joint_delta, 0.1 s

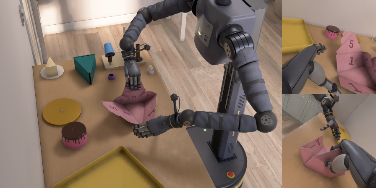R joints 52 36 -68 103 90 -48 -38, 460 7 951, 2 28 -96, 5 96 28, 0, tips 15 41 123, 21 52 124, 4 54 126, -12 55 122, -28 58 110. L joints -9 57 -15 116 51 -26 61, 475 229 923, 20 -74 -64, -97 -25 -1, 96, tips 15 27 114, 21 -120 115, 4 -119 117, -13 -120 114, -28 -112 96. Torso joints 761. Base. Camera 842 1375 2167, -21 -72 -66, -96 29 0

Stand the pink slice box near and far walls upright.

R498499498494500499494500t500511495i498488494m500500500r499499500l500500500 L474436515503419488515500t500494503i500504503m500504503r500505503l500501500
